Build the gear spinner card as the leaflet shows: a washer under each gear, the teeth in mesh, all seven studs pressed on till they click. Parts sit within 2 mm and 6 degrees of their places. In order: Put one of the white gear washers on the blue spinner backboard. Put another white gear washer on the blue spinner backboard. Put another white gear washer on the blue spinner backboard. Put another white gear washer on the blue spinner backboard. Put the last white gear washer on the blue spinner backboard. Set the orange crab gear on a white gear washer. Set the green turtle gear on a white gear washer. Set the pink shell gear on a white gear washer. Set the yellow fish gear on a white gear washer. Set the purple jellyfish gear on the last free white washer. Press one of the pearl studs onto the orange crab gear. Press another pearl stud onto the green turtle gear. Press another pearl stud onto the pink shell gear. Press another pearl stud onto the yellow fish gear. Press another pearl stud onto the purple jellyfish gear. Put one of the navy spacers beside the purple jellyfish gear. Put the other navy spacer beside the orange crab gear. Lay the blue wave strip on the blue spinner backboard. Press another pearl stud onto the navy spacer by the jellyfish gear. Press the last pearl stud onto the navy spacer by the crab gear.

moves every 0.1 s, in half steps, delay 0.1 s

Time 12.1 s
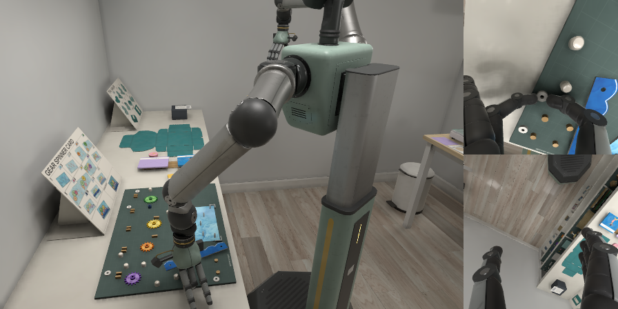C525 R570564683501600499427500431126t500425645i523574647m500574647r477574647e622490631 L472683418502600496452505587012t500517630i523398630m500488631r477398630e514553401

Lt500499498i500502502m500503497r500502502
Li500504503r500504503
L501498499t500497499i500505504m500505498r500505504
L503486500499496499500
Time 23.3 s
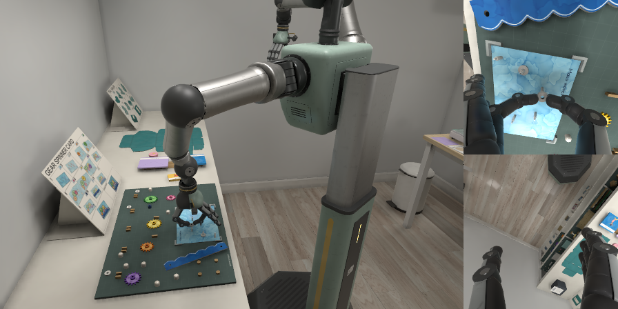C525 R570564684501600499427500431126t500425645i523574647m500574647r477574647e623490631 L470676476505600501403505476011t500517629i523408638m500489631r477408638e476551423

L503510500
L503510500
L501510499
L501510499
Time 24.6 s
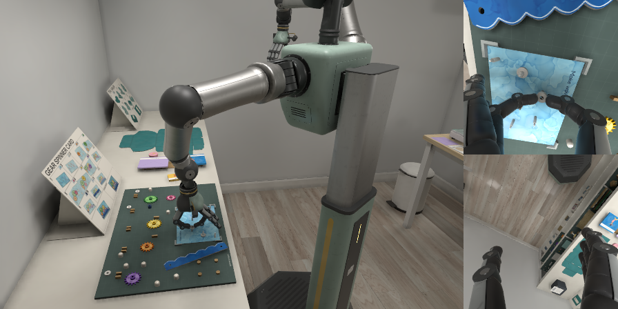C525 R570564683501600499427500431126t500425645i523574647m500574647r477574647e623490631 L470678476505600501403505476011t500516629i523408638m500488631r477408638e475552424

L500504500
L500508500
L503510500
L504510499
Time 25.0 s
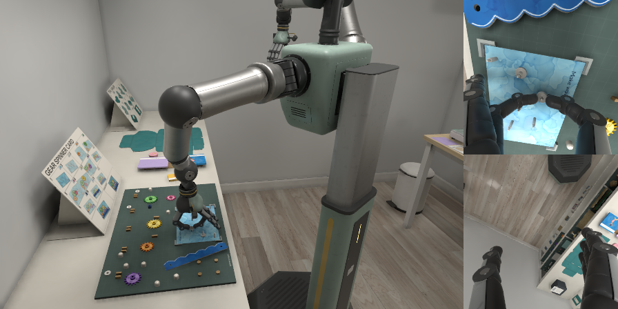C525 R570564683501600499427500431126t500425645i523574647m500574647r477574647e623490631 L469680477505600501403505476011t500516629i523408638m500488631r477408638e474553425

L503510500
L503508500
hold
L501500499
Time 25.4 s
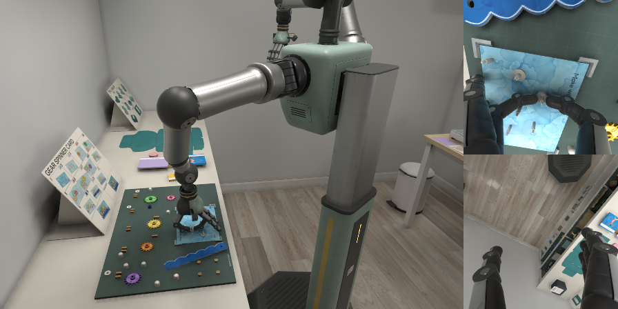C525 R570564683501600499427500431126t500425645i523574647m500574647r477574647e623490631 L470682477505600501403505476011t500516629i523408638m500488631r477408638e473553426

hold
hold
L501500499t500499500m500503498
Lt500499500m500501500
L503502500t500501500m500499500
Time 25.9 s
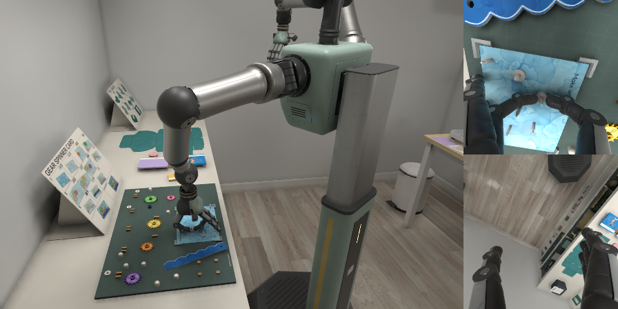C525 R570564683501600499427500431126t500425645i523574647m500574647r477574647e623490631 L470682477505600501403505476011t500517629i523408638m500488631r477408638e473553426

L503498500
L500486500500498500500t500502500m500498500
L496470504m500498500
L479460521500494500500t500504500i500496497m500494500r500496497
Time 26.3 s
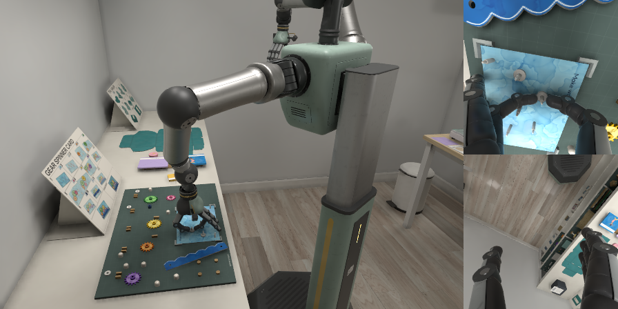C525 R570564683501600499427500431126t500425645i523574647m500574647r477574647e623490631 L469680477505600501403506475013t500518629i523408638m500487631r477408638e474552425

L461460543499490501500t500507500i500493494m500491500r500493494
L438474563499488501500t500507500i500492493m500491500r500492493
L426488576500486500500t500504500i500493495r500493495
L423498578500486500500i500495496
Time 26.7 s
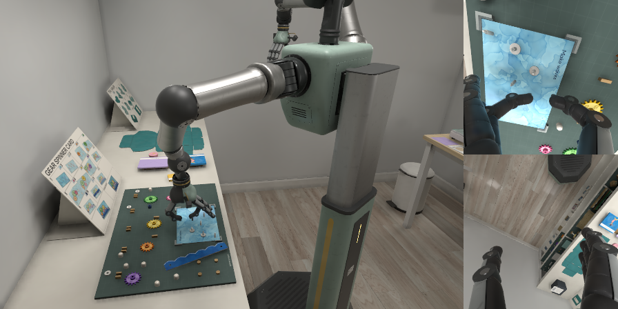C525 R570564683501600499427500431126t500425645i523574647m500574647r477574647e623490631 L459674487505600502405505468028t500524629i523401632m500478631r477401632e468554432

L422498580500486500500r500497498
L423498578500486500500e453512582
L422496580500486503500
L421496577500486503500
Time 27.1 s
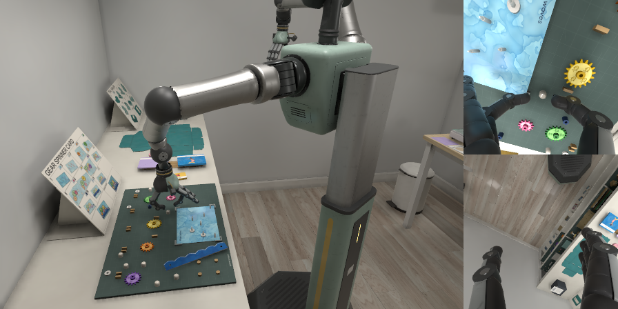C525 R569564683501600500427500431126t500425645i523574647m500574647r477574647e623490631 L441674504505600502410506458031t500525629i523398629m500477631r477397629e458558449

L423498578500486500500
L421500577500486500500
L421500577500486503500
L423498576499486501500
